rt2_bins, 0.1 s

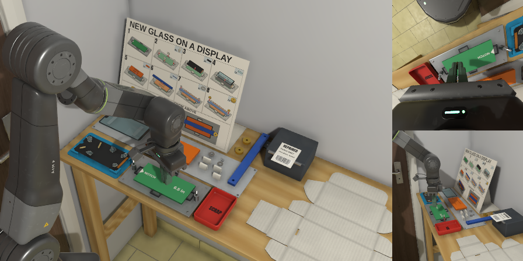R 333 -299 74, 0 1 -100, 80 61 1, 3. Camera -493 -339 1051, 72 -3 -69, -2 -100 2

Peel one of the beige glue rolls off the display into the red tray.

0 117 113 128 128 128 128 254
